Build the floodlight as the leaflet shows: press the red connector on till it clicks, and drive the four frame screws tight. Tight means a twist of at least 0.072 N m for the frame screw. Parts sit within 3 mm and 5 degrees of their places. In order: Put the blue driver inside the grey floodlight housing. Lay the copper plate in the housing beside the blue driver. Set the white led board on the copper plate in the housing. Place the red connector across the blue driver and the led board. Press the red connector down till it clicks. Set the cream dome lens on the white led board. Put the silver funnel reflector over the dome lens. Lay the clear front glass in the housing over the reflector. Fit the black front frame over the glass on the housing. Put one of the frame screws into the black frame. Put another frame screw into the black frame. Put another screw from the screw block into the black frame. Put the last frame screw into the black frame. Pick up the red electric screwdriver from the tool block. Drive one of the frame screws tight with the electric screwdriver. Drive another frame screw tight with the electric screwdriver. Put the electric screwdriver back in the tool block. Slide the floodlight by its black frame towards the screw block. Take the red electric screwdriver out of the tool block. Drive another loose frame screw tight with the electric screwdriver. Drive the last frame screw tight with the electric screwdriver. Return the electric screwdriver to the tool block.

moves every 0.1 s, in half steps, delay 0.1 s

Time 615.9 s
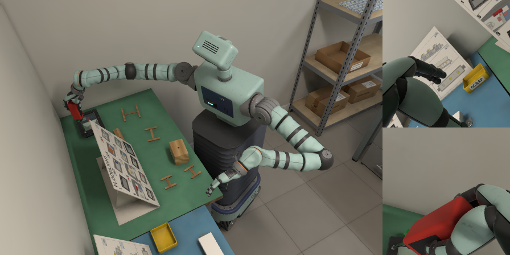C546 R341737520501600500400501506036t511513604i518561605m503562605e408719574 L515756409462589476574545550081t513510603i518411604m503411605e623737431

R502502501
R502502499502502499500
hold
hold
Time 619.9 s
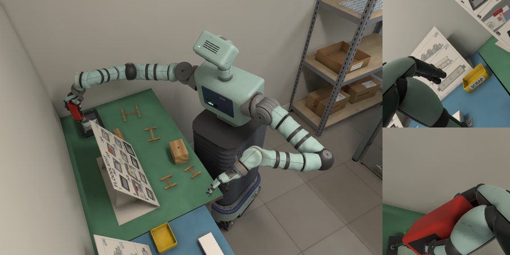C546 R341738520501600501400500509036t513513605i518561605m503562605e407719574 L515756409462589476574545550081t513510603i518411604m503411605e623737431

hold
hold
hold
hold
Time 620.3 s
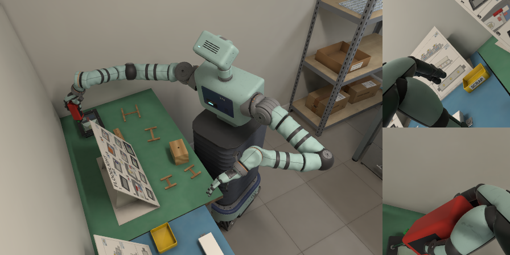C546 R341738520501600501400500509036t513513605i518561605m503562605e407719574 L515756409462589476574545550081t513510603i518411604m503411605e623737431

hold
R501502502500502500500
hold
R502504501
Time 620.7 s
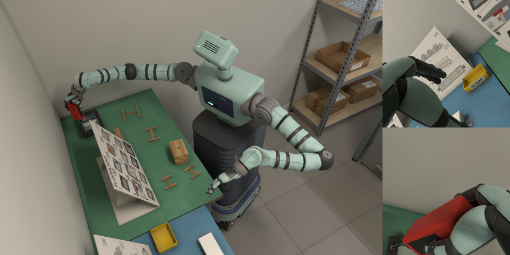C546 R341738520501600501400500510036t513513605i518561605m503562605e407719574 L515756409462589476574545550081t513510603i518411604m503411605e623737431

hold
R501502502
hold
hold
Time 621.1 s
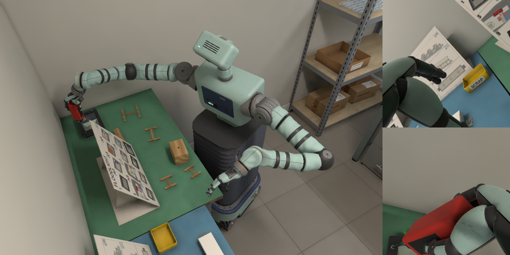C546 R341738520500600501400500510036t513513605i518561605m503562605e407719574 L515756409462589476574545550081t513510603i518411604m503411605e623737431

R501504502
hold
hold
hold
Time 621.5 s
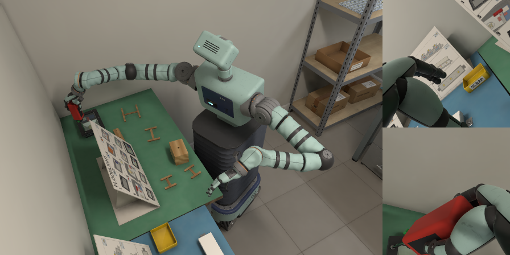C546 R341738520500600501400500510036t513513605i518561605m503562605e407719574 L515756409462589476574545550081t513510603i518411604m503411605e623737431

hold
hold
hold
R501504502500502500500
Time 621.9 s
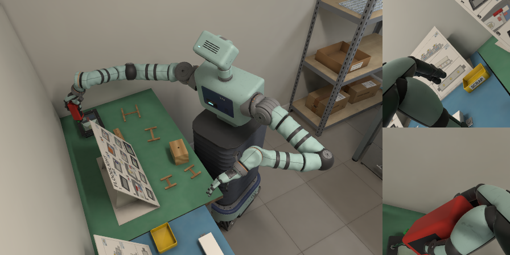C546 R341738520500600501400500510036t513513605i518561605m503562605e407719574 L515756409462589476574545550081t513510603i518411604m503411605e623737431

hold
hold
hold
R501504502
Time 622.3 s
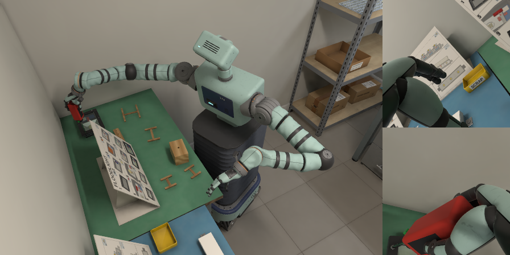C546 R341738520500600501401500511036t513513605i518561605m503562605e407719574 L515756409462589476574545550081t513510603i518411604m503411605e623737431

hold
hold
hold
hold
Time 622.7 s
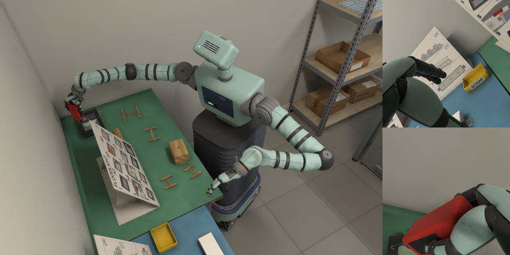C546 R341738520500600501401500511036t513513605i518561605m503562605e407720574 L515756409462589476574545550081t513510603i518411604m503411605e623737431

R501504502
hold
hold
R501506502
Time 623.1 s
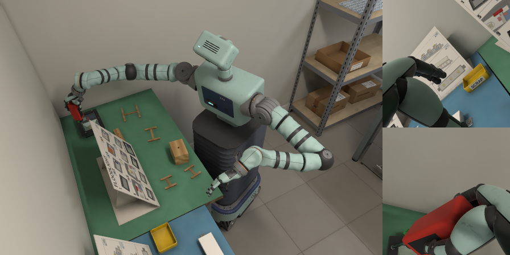C546 R341738520500600501401500511036t513513604i518561605m503562605e407720574 L515756409462589476574545550081t513510603i518411604m503411605e623737431

R501504502499502498500
R501504502
hold
hold
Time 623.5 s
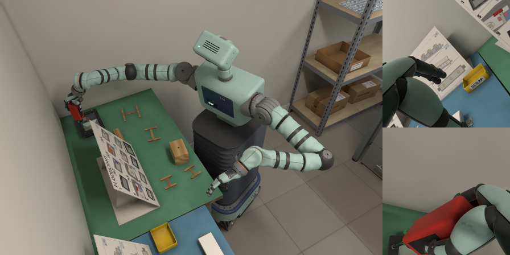C546 R341739520501600500401501512036t513513604i518561605m503562605e407720573 L515756409462589476574545550081t513510603i518411604m503411605e623737431

hold
hold
R501496502
Ri498482495m501488496
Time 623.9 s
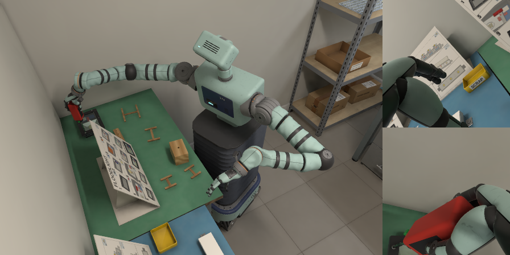C546 R341739520501600500401501511036t510513604i519561605m503563605e407720573 L515756409462589476574545550081t513510603i518411604m503411605e623737431

hold
Rt508529492
hold
R502496501500498500500
